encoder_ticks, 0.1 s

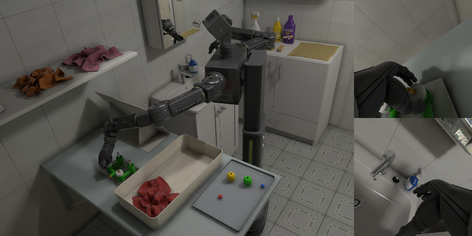R joints 92 131 -83 127 -101 63 -155, 274 -537 206, 0 0 -100, 90 -43 0, 81, tips 13 -10 103, 18 89 104, 3 90 105, -11 90 102, -24 88 86. L joints 91 63 -113 68 60 -73 103, 533 578 61, 1 0 -100, -7 -100 0, 41, tips 13 -12 105, 20 -66 105, 5 -66 105, -8 -34 55, -18 -33 49. Torso joints 746. Base. Camera -318 1432 1038, 37 -75 -55, -92 -37 -11
3091,3535,1104,3498,901,2767,289,81,13,-10,103,18,89,104,3,90,105,-11,90,102,-24,88,86,3079,2764,764,2823,2732,1219,3215,41,13,-12,105,20,-66,105,5,-66,105,-8,-34,55,-18,-33,49,746,0,0,2048

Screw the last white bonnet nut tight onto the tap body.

3091,3535,1105,3498,902,2767,289,81,13,-10,103,18,89,104,3,90,105,-11,90,102,-24,88,86,3077,2757,766,2816,2735,1207,3223,41,13,-13,105,20,-66,105,5,-66,105,-8,-34,56,-17,-33,50,746,0,0,2048
